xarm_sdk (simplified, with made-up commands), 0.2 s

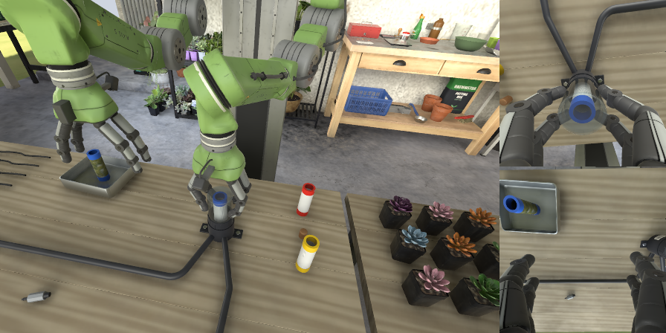R 510 -213 176, 0 0 -100, -2 100 0, 126, tips 19 -74 146, 18 73 147, -18 73 147, -18 -74 146. L 511 23 97, -1 0 -100, -13 -99 0, 42, tips 22 27 146, 18 -31 147, -18 -22 146, -18 24 146. Base. Camera 842 121 477, -77 -10 -63, -17 98 5
right.set_servo_cartesian([509.6, -212.7, 175.7, -179.9, 0.0, -179.0])
right.set_gripper_position(850)
right.move_thumb(18.5, -73.6, 146.3)
right.move_index(18.4, 73.4, 146.6)
right.move_middle(-18.4, 73.4, 146.7)
right.move_ring(-18.4, -74.2, 146.5)
left.set_servo_cartesian([510.5, 22.6, 97.3, -179.8, 0.3, -7.4])
left.set_gripper_position(281)
left.move_thumb(21.9, 27.1, 146.0)
left.move_index(18.4, -30.6, 146.5)
left.move_middle(-18.4, -22.1, 145.6)
left.move_ring(-18.4, 24.1, 145.7)
base.move(0.0, 0.0, 0.0)

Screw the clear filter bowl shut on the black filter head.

right.set_servo_cartesian([510.5, -213.0, 175.3, -180.0, 0.0, -179.0])
right.move_index(18.4, 73.8, 146.5)
right.move_middle(-18.4, 73.7, 146.5)
right.move_ring(-18.4, -73.8, 146.2)
left.set_servo_cartesian([514.8, 22.3, 97.7, -179.8, 0.1, -8.8])
left.set_gripper_position(293)
left.move_thumb(20.9, 29.0, 146.0)
left.move_index(18.4, -31.5, 146.5)
left.move_middle(-18.4, -24.6, 145.6)
left.move_ring(-18.4, 26.0, 145.7)
base.move(0.1, 0.0, 0.0)
